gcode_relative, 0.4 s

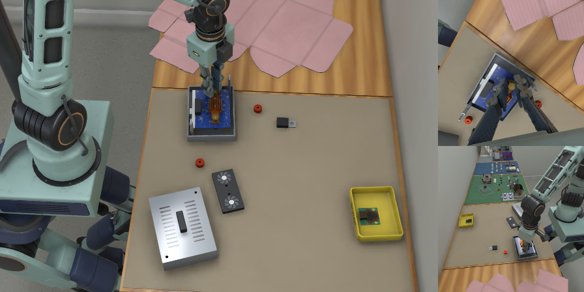R 337 223 61, 1 0 -100, 61 79 1, 15. Base. Camera 417 -712 1176, -4 56 -82, 100 6 -1

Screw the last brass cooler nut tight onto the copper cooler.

G91 G1 X4.0 Y2.5 Z0.1 A-0.2 B0.1 C-38.6 S15.0
